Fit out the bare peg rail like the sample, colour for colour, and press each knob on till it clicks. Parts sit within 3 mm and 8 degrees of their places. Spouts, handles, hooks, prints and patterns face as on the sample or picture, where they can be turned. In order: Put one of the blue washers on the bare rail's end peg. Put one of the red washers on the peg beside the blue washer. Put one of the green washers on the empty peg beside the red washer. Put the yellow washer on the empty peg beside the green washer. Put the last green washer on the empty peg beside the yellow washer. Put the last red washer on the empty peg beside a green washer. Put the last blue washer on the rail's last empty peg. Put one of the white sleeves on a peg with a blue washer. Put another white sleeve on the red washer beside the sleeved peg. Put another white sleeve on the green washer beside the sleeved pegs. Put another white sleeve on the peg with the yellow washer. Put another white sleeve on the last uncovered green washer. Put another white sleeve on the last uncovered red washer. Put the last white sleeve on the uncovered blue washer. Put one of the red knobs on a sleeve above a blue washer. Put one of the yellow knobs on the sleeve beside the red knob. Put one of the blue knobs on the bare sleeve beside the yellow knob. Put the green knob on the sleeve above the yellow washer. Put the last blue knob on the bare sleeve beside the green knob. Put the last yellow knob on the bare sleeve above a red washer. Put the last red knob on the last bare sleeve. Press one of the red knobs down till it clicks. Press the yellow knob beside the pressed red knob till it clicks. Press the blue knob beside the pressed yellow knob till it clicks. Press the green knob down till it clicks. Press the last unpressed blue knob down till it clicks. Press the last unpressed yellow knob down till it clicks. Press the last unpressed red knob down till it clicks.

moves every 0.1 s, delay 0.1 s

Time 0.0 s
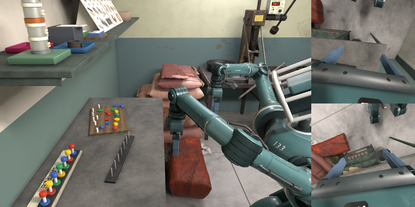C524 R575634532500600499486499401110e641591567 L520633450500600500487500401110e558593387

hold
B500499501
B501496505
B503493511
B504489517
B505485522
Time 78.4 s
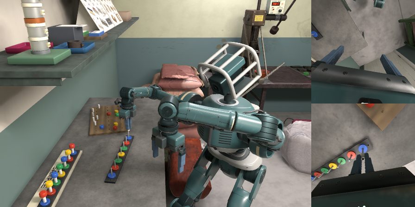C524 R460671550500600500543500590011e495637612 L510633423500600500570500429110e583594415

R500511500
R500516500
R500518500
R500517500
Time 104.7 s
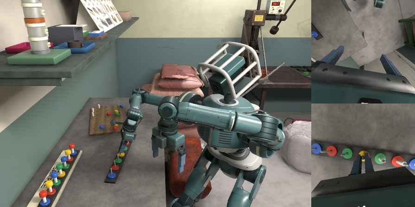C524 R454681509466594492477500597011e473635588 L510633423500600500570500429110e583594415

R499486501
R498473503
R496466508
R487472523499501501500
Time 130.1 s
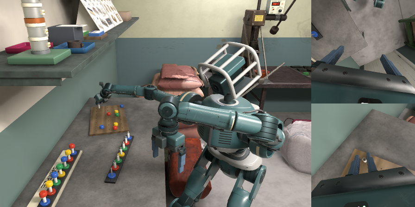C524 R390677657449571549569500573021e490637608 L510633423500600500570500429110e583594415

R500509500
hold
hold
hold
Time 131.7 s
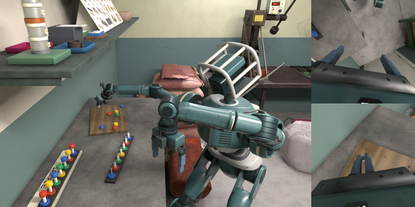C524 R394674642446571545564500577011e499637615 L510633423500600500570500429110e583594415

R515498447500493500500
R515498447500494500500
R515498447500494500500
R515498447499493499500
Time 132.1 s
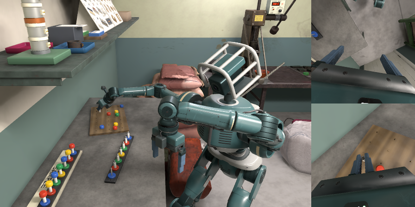C524 R401672619441570540556500583011e505638619 L510633423500600500570500429110e583594415

R515498447499493499500e499503499
R515498447500493500500
R515498447500493500500
R515498447500493499500
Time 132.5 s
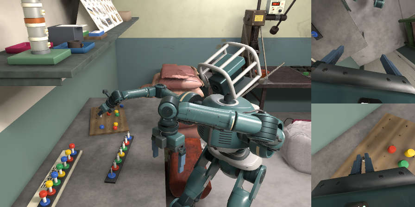C524 R407671599438570534549500587011e505638619 L510634423500600500570500429110e583594415

R515498448499493499500
R515497447499493500500
R515497448500494500500
R515497448500494500500
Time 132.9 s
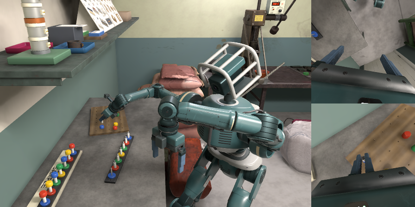C524 R415670574434571527538500593011e500637616 L510633423500600500570500429110e583594415

R515497448500493500500
R515497447500493500500
R515497448500493500500
R515497447500493500500
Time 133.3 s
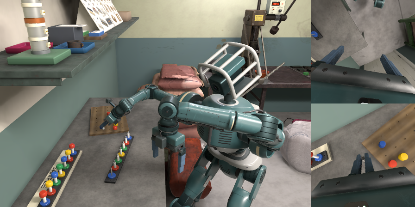C524 R421669554432570521530500595011e490636608 L510633423500600500570500429110e583594415

R515497448499494500500
R515497448499494499500
R515497448500493500500e474495463 Le500500500
R515497447500493500500
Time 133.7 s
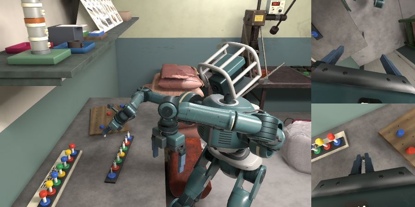C524 R428667532431570515521500598011e478635595 L510633423500600500570500429110e583594415

R515496447500493500500
R516498448500493500500
R515497448500493500500
R515497447500493500500
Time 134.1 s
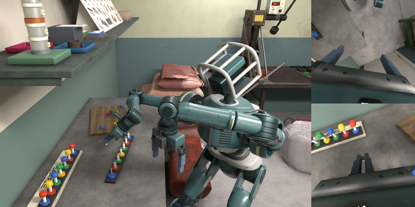C524 R435666509430571508511500599011e468633577 L510633423500600500570500429110e583594415

R516497448500493500500e490494452
R516497448500493500500
R515496449499494500500
R514498452499494500500
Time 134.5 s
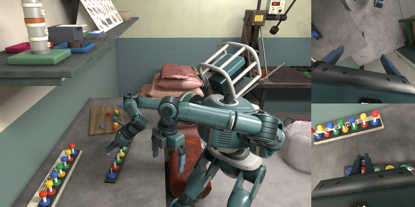C524 R442665487429571501500499600011e463631556 L510633423500600500570500429110e583594415

R511502463500495500500
R506507480500497500500
R502508492
R500505498
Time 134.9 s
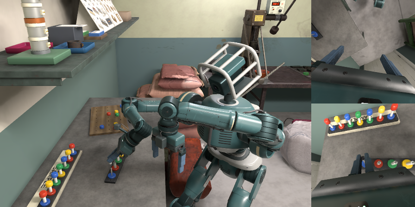C524 R447666468429571495493499600011e463632542 L510633423500600500570500429110e583594415

hold
hold
hold
R501503501
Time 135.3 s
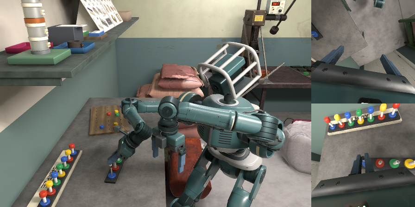C524 R447667468429571495493500600011e463632542 L510633423500600500570500429110e583594415

R502506501
R502509501
R501509501
R500512501
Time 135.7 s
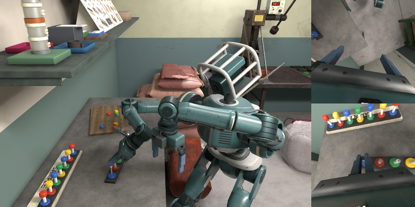C524 R448670468430571495493500600011e463633542 L510633423500600500570500429110e583594415

R500515500
R500519500
R500519500
R500516500
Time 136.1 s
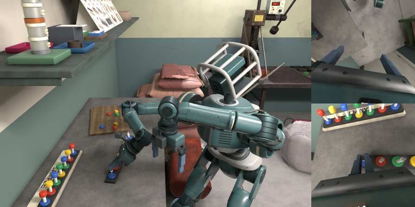C524 R448676468429571495493500600011e463636542 L510633423500600500570500429110e583594415

R500511500
hold
hold
R501500500
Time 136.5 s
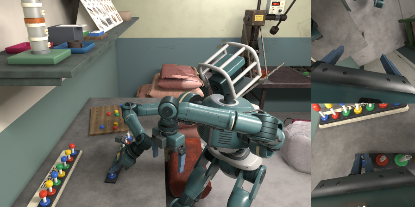C524 R448680468429571495493500600011e463639542 L510633423500600500570500429110e583594415

hold
R500500500500499500510
hold
R501499501
R501494500e500495499
R500486500e499490500
